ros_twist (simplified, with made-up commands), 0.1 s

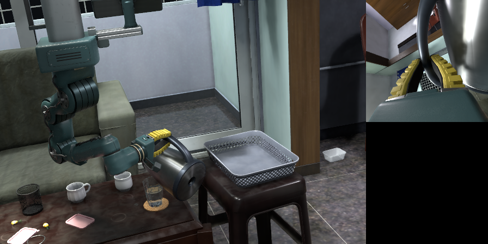R 272 19 774, 81 59 1, -15 21 -97, 18. Base. Camera 89 -1492 1396, 15 92 -35, 97 -20 -10

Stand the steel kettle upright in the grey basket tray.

twist: {linear: {x: -0.002, y: 0.004, z: 0.005}, angular: {x: -0.05, y: -0.03, z: 0.04}}
gripper: {position: 0.007}
cmd_vel: {linear: {x: 0.000, y: 0.000}, angular: {z: 0.00}}
